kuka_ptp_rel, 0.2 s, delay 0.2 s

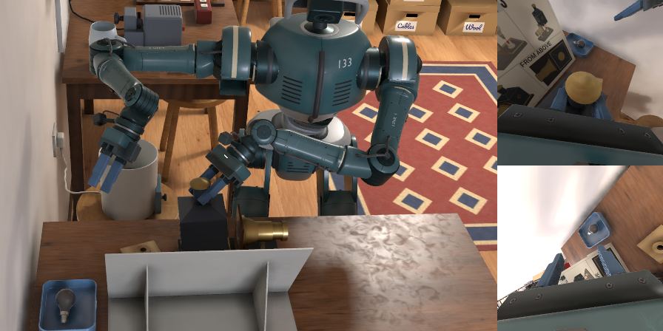R joints 53 89 -45 115 -126 75 143, 472 -509 258, 58 -39 -71, -67 26 -69, 64. L joints 65 -13 -77 88 -148 63 34, 410 -289 196, 43 -67 -60, -87 -48 -8, 36. Torso joints 341. Base. Camera 1919 -302 1314, -82 7 -56, 3 100 8

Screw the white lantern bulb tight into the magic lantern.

R: PTP_REL {A1 -0.01, A2 -0.02, A3 -0.01, A4 -0.05, A5 0.00, A6 -0.03, A7 -0.02}
L: PTP_REL {A1 -1.60, A2 1.73, A3 0.72, A4 0.64, A5 0.07, A6 -2.24, A7 0.49}
L: GRIP(29.4)
